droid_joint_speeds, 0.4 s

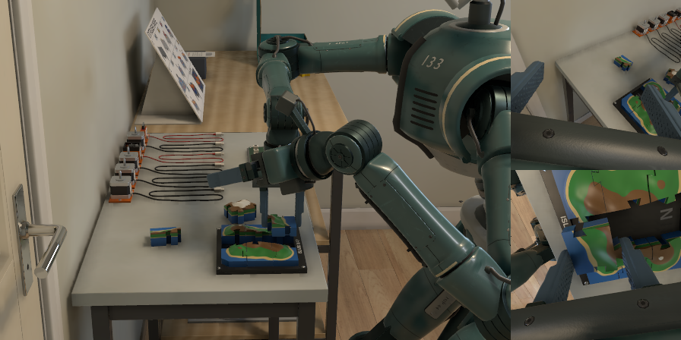R joints 86 15 -95 105 -96 85 2, 369 11 65, 1 0 -100, 100 -1 1, 51. L joints 9 50 13 132 -102 65 -13, 448 237 246, 70 -60 -40, -68 -73 -10, 110. Torso joints 350. Base. Camera 481 1354 673, -4 -93 -35, -100 5 0

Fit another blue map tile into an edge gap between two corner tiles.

[-0.04, 0.00, -0.04, -0.02, -0.05, -0.04, 0.00, 0.62, 0.00, 0.00, 0.00, 0.00, 0.00, 0.00, 0.00, 0.00, 0.000, 0.000, 0.000, 0.000]
